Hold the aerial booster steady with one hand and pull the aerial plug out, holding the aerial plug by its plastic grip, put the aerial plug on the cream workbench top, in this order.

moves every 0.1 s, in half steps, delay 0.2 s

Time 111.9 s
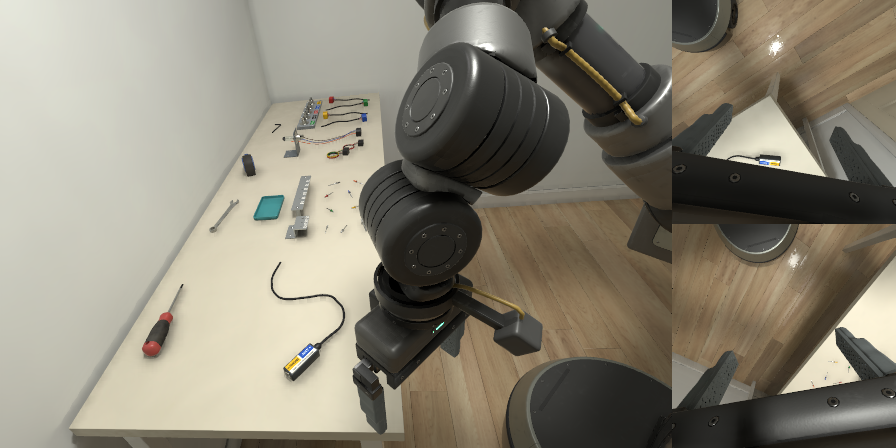C535 R575561447500600500425500434110e645492447 L512595307500600500424500434110e535503363

hold
R504506500498504502500 L500502502500506500500
R508518500496512504497e515496531 L498506506500516502497
R514530499492520508500 L498510512500530504500
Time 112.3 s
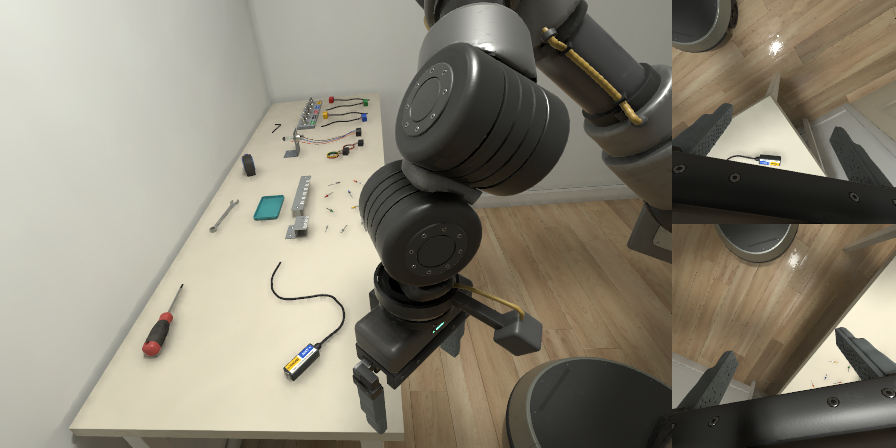C535 R575562446500600500424499435110e645492448 L512595307500600500424500435110e535503363

R518540497490526510496 L495514518500540504496
R518544495483532513500 L495516522500550504500
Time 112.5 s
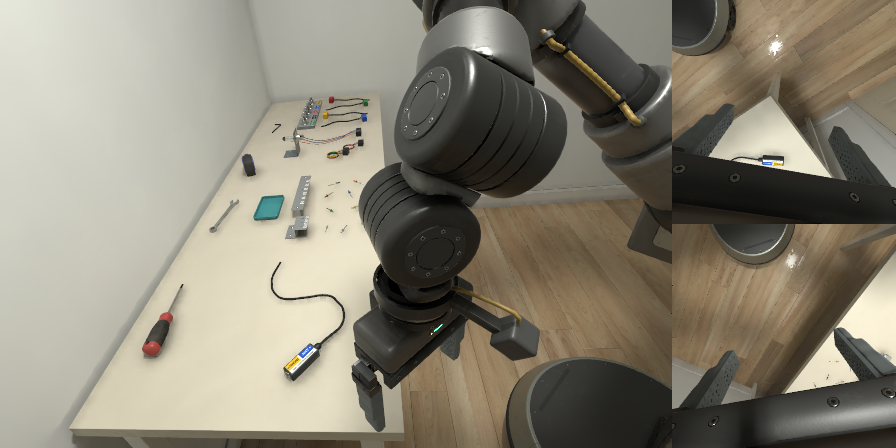C535 R576564446498600498420497440107e647491452 L511596308499600500418499442107e534504364

R518548493479536513495 L493520524502558504496
R516546491478538511500 L491522524502560506500
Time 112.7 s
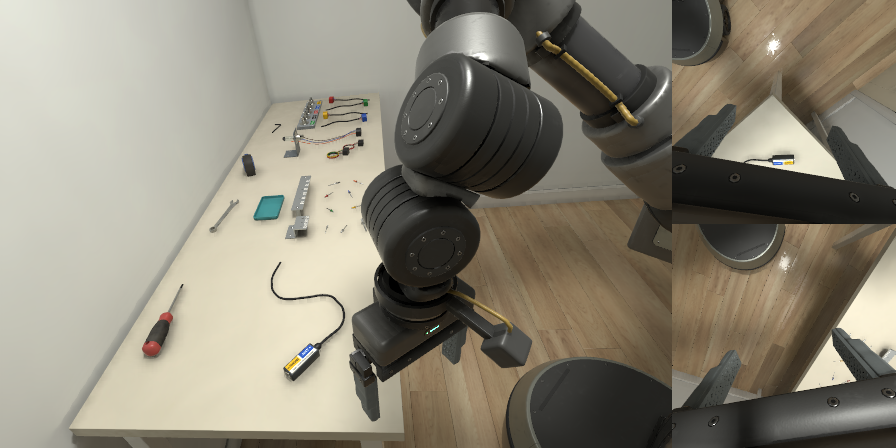C535 R578569446493600494415491448103e650493461 L511598310498600500410498456103e533505365

R514544489476538509494 L491522524502560506494
R511538484476538507500 L491520524500560506500
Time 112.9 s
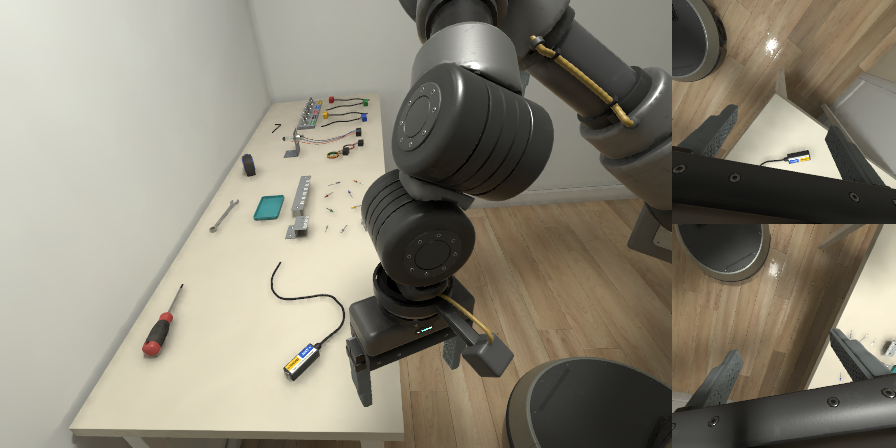C535 R579573445488598488410484460098e652496471 L510600312497600502403497475099e532507366

R509536482474540507494 L491520524500562506494
R507534482472538505500 L491522526500562506500
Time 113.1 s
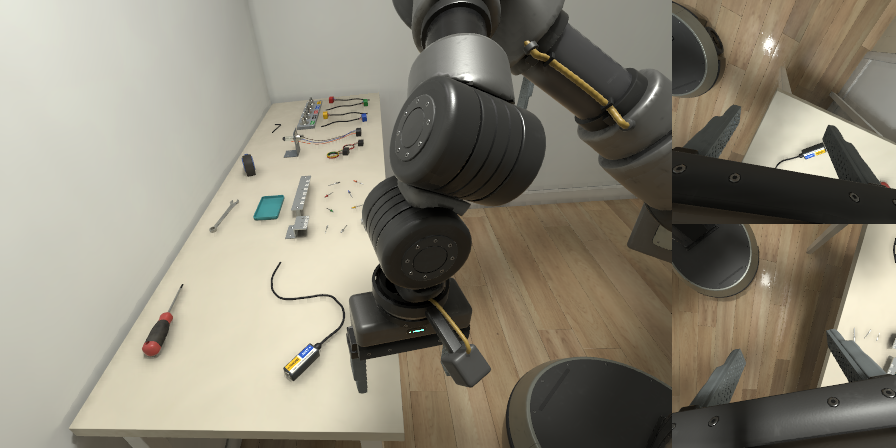C535 R580577444483597482406479474092e653500479 L509602314495600503400495494093e532508367

R505532484472538503493 L491522524500562504494
R503530482472536501500 L491520524500562504500
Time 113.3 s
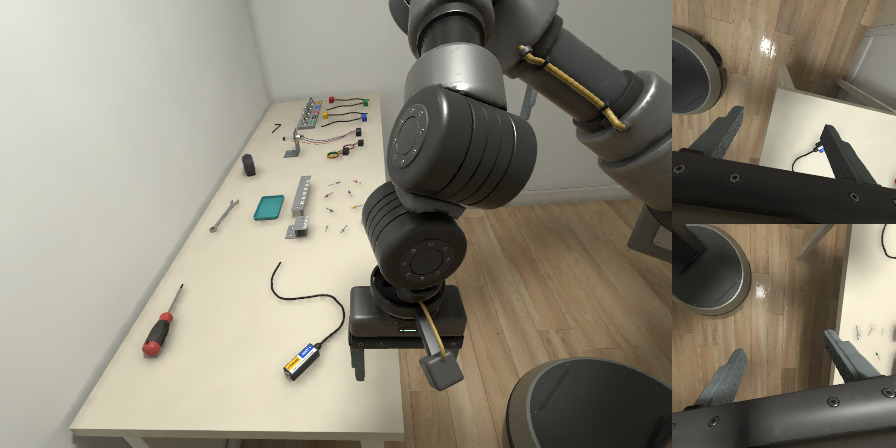C535 R581581442478595476404475488086e654505486 L508604317494600504401493515087e531510369

R501528482472536501494 L489520522500562504494
R499526480470536499500 L489520524500562504500
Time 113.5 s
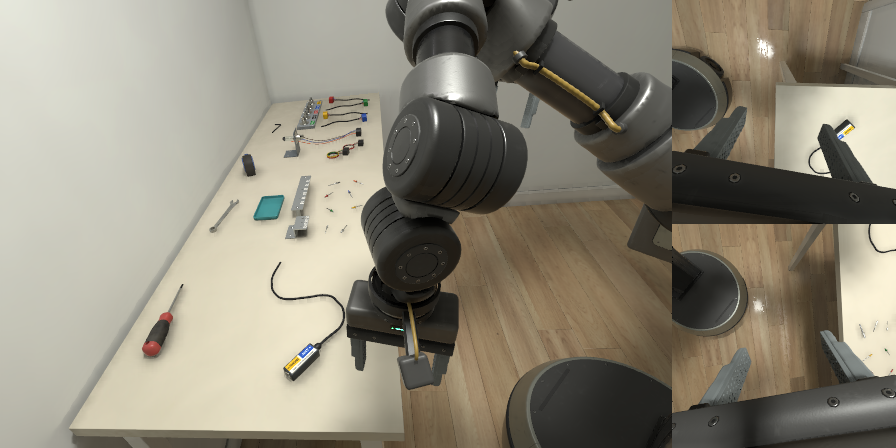C535 R581583440475592470403474502079e655510491 L508606319494600505407492535081e530512370

R497524482468536497493 L489520524500562504494e494514508
R493524480468536495500 L489520524500562506500e496512508
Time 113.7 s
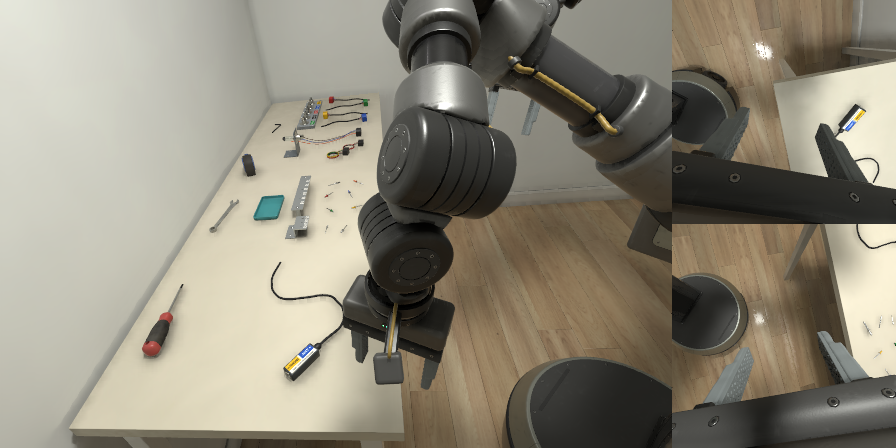C535 R581586438471589465405475517073e656515496 L506608321494600506416491553075e529513371

R491524480470536495494 L489520522498562506494e494514508
R489522480470534493500 L487520521498562504500
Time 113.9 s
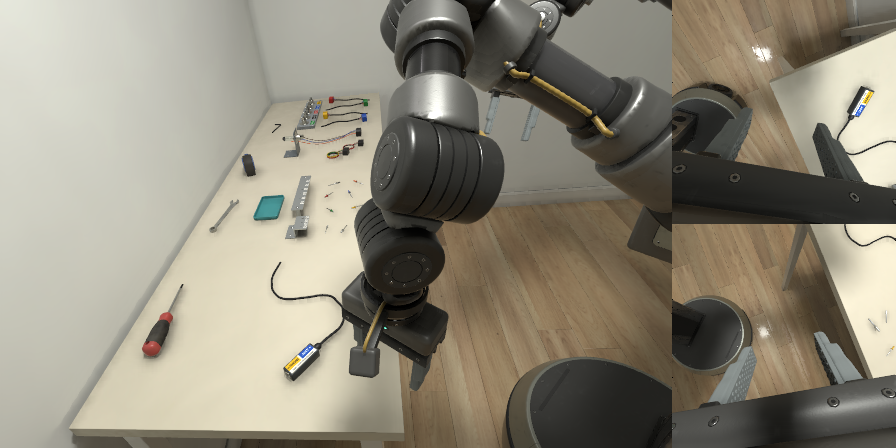C535 R581588437468585459407479531066e656520500 L505610324493599507429490570069e528515371

R487520479468534493495 L485520521498562504495
R485520481468532493500 L485520523500560504500
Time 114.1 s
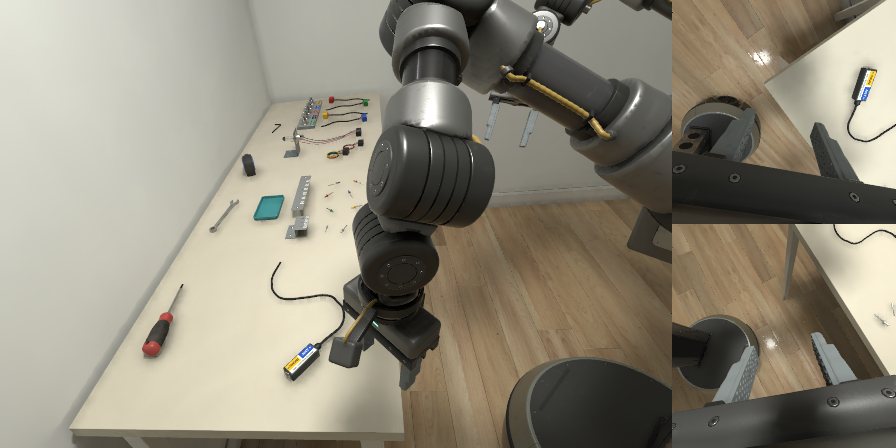C535 R579590435464582455411485543060e655525503 L504612326493599508445490583063e527516373

R483518481468532491496 L487520523500560504496
R481518479466532491500 L485520523500562504500
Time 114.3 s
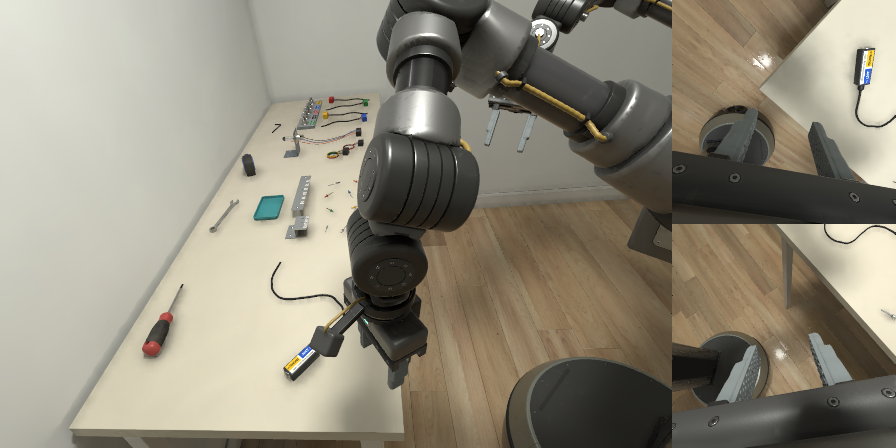C535 R578593433461578450416492554055e655531505 L503614328494599509463490592058e526518374

R477518479466532489497e491554516 L483520521498562504500
R475518481466532489500e491554514 L483520523498562504500
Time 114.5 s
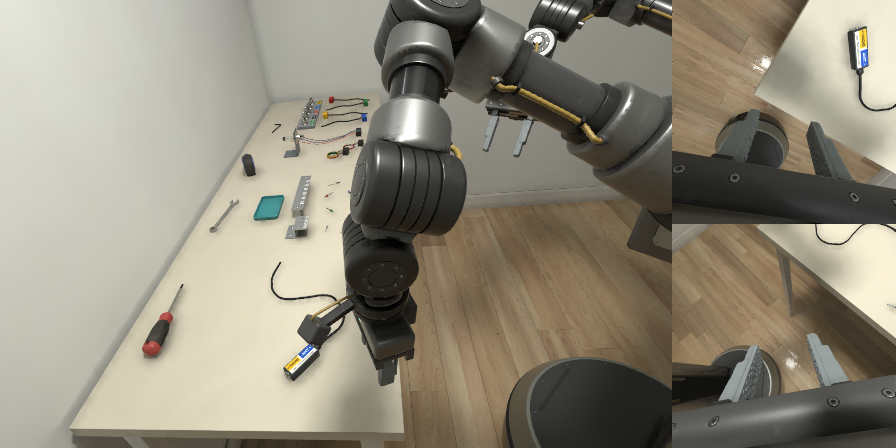C535 R576594431458573447422501563051e654536507 L501616330495599510483489598054e526520375

R473516481466530489500e490552510 L481520523498562504496
R471518481464530489500 L483520523498562502500
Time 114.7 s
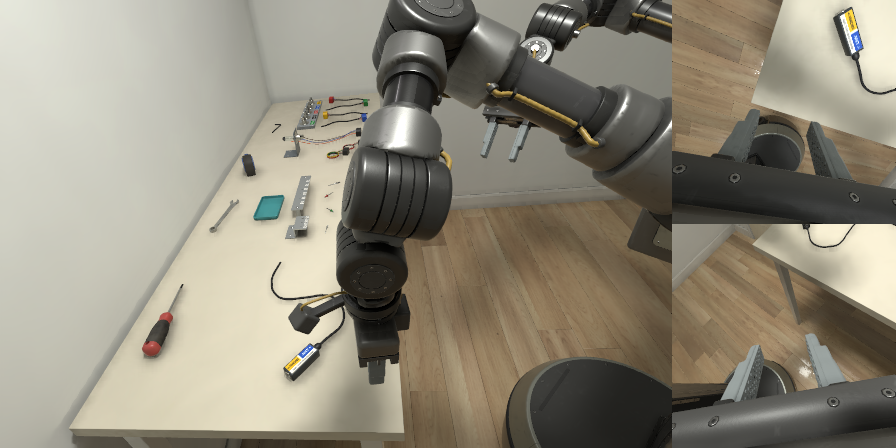C535 R574596429455569443430512570048e653541508 L500618332496599510504490599054e525523376

R469518481464528489500 L481520521498560502500e496514508
R467516483464528489500 L481520523498560504500e500502500
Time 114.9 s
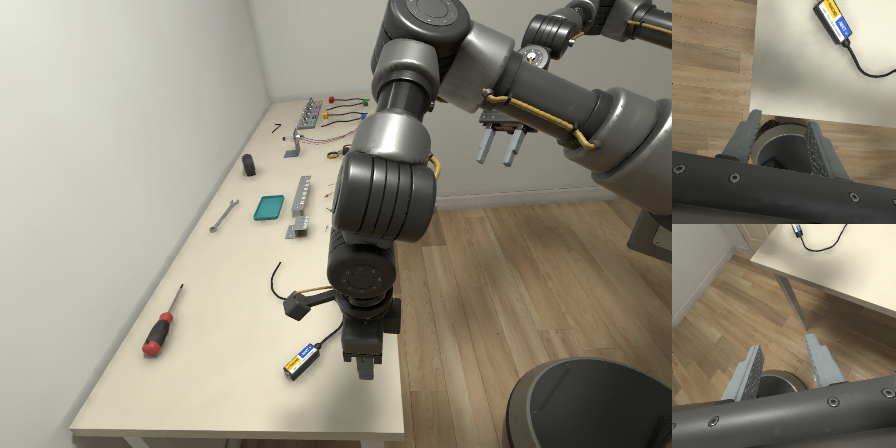C535 R571598427452564440437523575048e652547509 L498620335497599510524491597050e524525378

R465516483465528487497 L479520523500562504500e498502500
R463516480465528487497 L479520523498562504500e496514508
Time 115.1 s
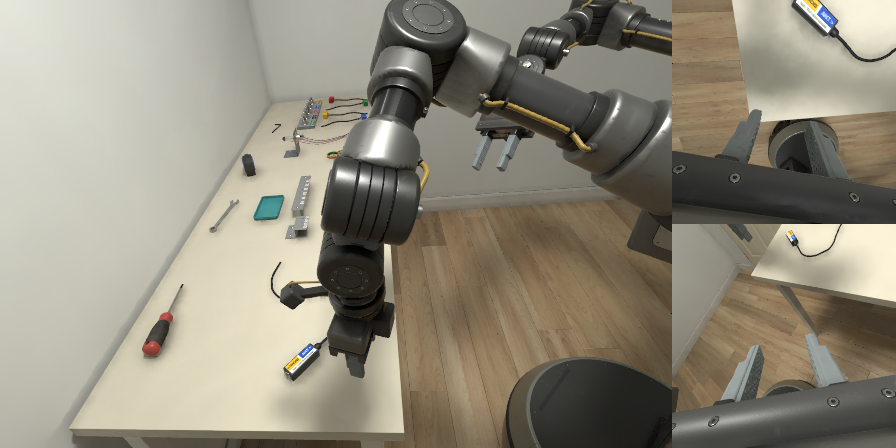C535 R568599426449559438446534577048e651553510 L496622337498599510543492590050e524526378

R461516482465528487500 L477520521498562504500
R459518484464526489500 L475520523498562504500
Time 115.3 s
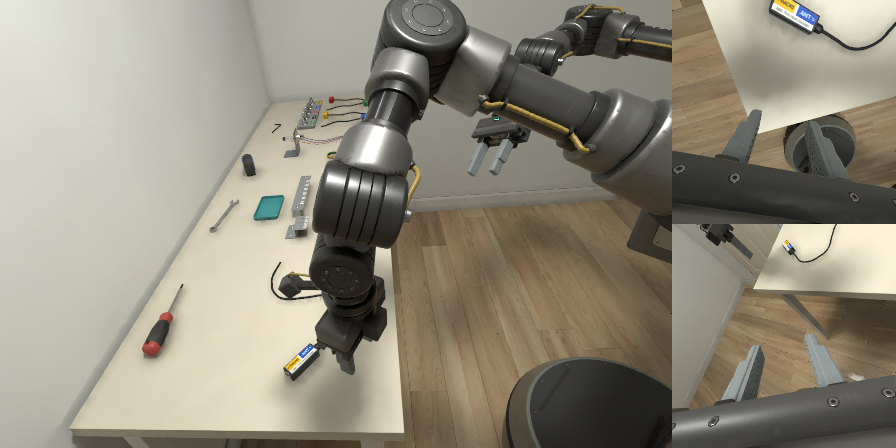C535 R564601424445554436455545577045e649559510 L494624339499600510561493579050e524527378

R457518484462526488500 L475520523496562504500
R455518484462526488500 L475520523496560504500
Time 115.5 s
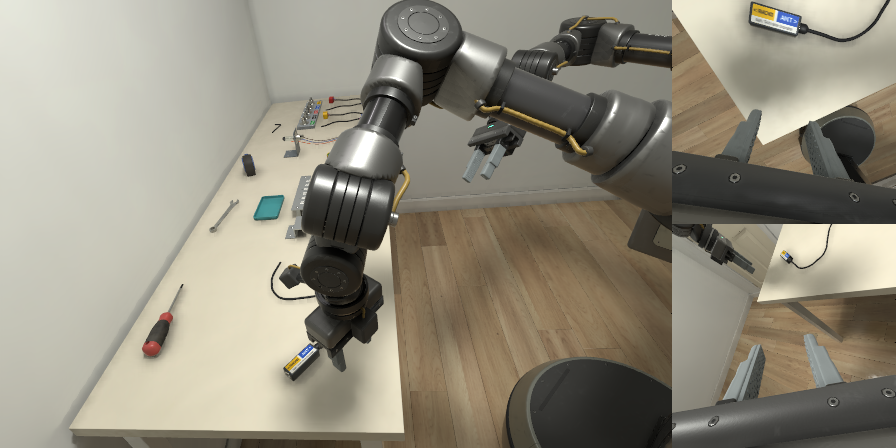C535 R560603422442549435464556574045e648565509 L492626341500600509576494565050e523529380

R455518484462524488500 L475522523496560504500
R453520486462524488500 L473522523498562504500
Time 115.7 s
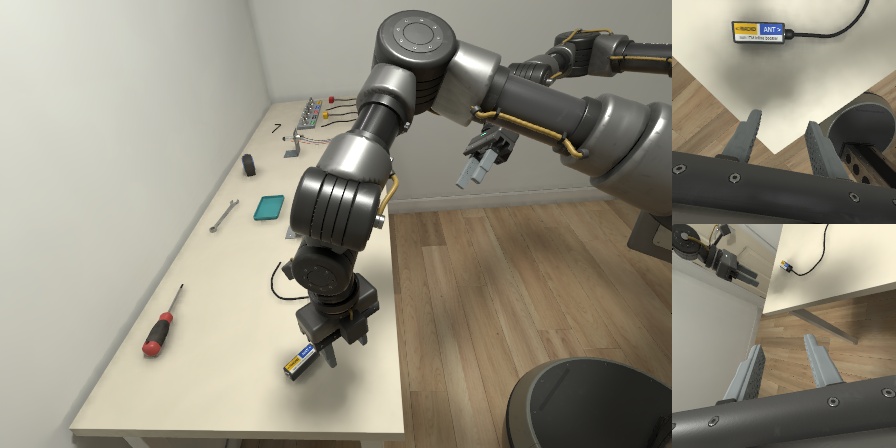C535 R556604421438543434472566569045e646572508 L489628343501600508587496548050e523532382

R451522486460524488500 L471522523496562504500
R449522486460524488500 L471520523496562504500
